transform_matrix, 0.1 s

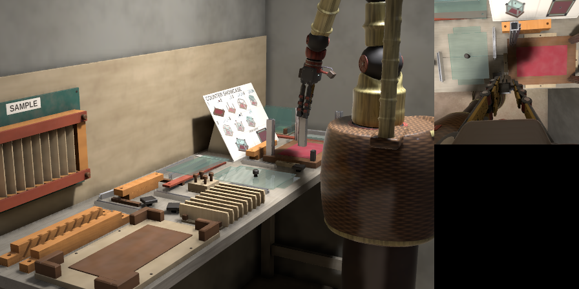R 377 -359 1081, 15 0 -99, -10 -99 -1, 30. Base. Camera -314 1939 1556, 41 -88 -25, -91 -42 -1
matrix: 0.983 -0.101 0.150 0.377 -0.101 -0.995 -0.005 -0.359 0.150 -0.011 -0.989 1.081; gripper: 0.030
base: 0.000 0.000 0.000

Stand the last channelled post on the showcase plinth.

matrix: 0.984 -0.102 0.143 0.350 -0.101 -0.995 -0.012 -0.383 0.144 -0.003 -0.990 1.073; gripper: 0.000
